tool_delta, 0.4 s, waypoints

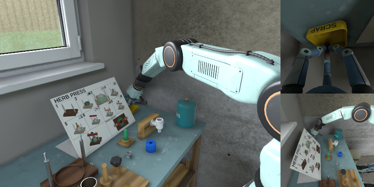R -77 446 1034, -38 82 43, -92 -26 -31, 7, tips 0 -12 146, 10 6 147, -10 6 147. Base. Camera 495, -1 35 94, 100 2 0

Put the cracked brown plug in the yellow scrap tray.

R503499507500499505493t500509495i487493493m513493493
